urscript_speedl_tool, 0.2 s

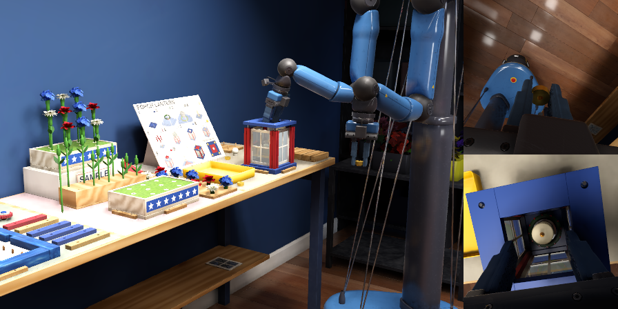R 159 387 2501, -26 95 16, 58 3 81, 65. L 393 417 1878, -5 100 -4, -96 -3 29, 23. Base. Camera 1425, 0 21 98, 100 0 0

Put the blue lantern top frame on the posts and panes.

speedl(in_tool([0.001, -0.006, 0.025, -0.12, -0.11, -0.04]), a=5) # right
rq_move(62) # right
speedl(in_tool([0.000, 0.000, 0.000, 0.00, 0.00, 0.00]), a=5) # left
rq_move(254) # left
set_base([0.000, 0.000, 0.00])
